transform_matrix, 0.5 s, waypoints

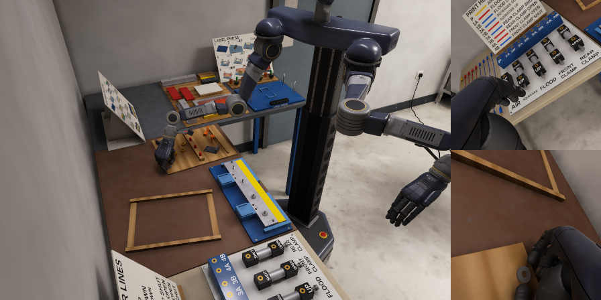R 563 -392 6, 0 0 -100, 93 36 0, 18, tips 17 24 106, 17 70 108, 6 44 75, -10 40 66, -21 40 59. L 401 559 274, 0 0 -100, -92 38 0, 96, tips 15 12 123, 21 -106 124, 4 -106 125, -13 -107 122, -28 -104 102. Base. Camera 1257 632 1014, -58 -55 -60, -68 73 -1
right matrix: -0.360 0.933 0.002 0.563 0.933 0.360 -0.001 -0.392 -0.002 0.002 -1.000 0.006; gripper: 0.018; thumb: 0.017 0.024 0.106; index: 0.017 0.070 0.108; middle: 0.006 0.044 0.075; ring: -0.010 0.040 0.066; little: -0.021 0.040 0.059
left matrix: -0.384 -0.923 -0.004 0.401 -0.923 0.384 -0.002 0.559 0.004 0.003 -1.000 0.274; gripper: 0.096; thumb: 0.015 0.012 0.123; index: 0.021 -0.106 0.124; middle: 0.004 -0.106 0.125; ring: -0.013 -0.107 0.122; little: -0.028 -0.104 0.102
base: 0.000 0.000 0.000

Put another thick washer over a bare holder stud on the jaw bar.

right matrix: -0.360 0.933 -0.004 0.562 0.933 0.360 0.003 -0.392 0.004 -0.003 -1.000 0.003; gripper: 0.011; thumb: 0.018 0.029 0.106; index: 0.018 0.064 0.108; middle: 0.006 0.043 0.074; little: -0.022 0.040 0.058
left matrix: -0.373 -0.928 -0.004 0.401 -0.928 0.373 0.001 0.560 0.000 0.004 -1.000 0.273
base: 0.001 0.000 0.000
